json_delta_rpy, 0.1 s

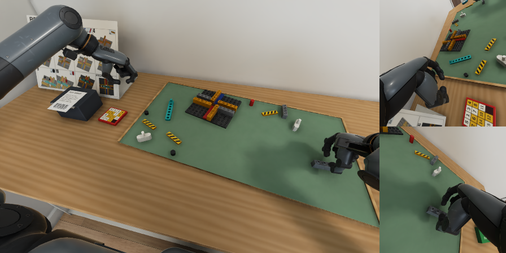R 468 -312 38, -7 0 -100, 98 -18 -7, 11, tips 18 27 108, 26 66 109, 6 44 75, -13 40 66. L 577 377 124, 1 0 -100, -62 79 0, 7, tips 17 -30 107, 25 -63 109, 6 -44 75, -13 -40 67. Base. Camera 127 19 457, 66 16 -73, 24 -97 0

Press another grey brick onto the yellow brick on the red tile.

{"right": {"position": {"x": 0.4, "y": 0.4, "z": -5.3}}}
